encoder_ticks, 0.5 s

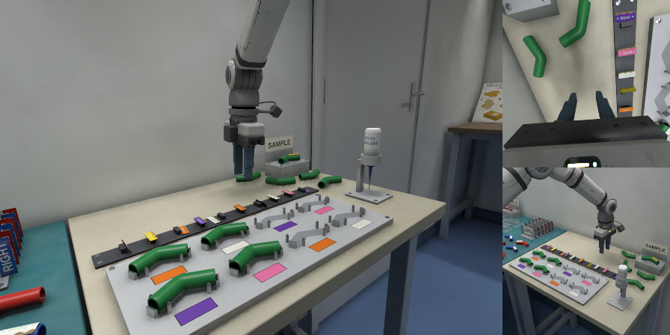R joints 0 53 77 4 48 78, 717 9 62, 3 5 -100, -99 -16 -4, 36. Torso joints 510. Camera 113 238 235, 89 -37 -25, -39 -92 -4
2050,2648,2926,2092,2598,2938,36,510

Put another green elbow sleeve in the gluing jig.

2104,2848,2526,2104,2791,2921,36,510
